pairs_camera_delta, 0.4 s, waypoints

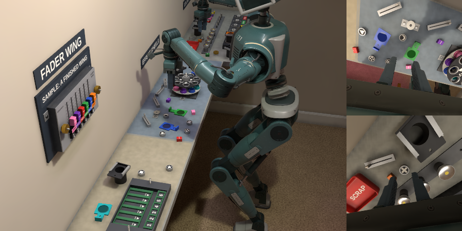R 176 -523 2661, 1 85 53, 69 -39 61, 32. L -7 -134 1853, 0 85 53, 18 -52 84, 32. Base. Camera 1885, 0 -85 -53

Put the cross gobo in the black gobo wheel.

R: position x=+1 y=+42 z=+26 rotation rx=-0.5 ry=+0.0 rz=+0.1 | L: position x=+0 y=+0 z=+0 grip=-1 | base forward=+0 left=+0 turn_left=+0.0
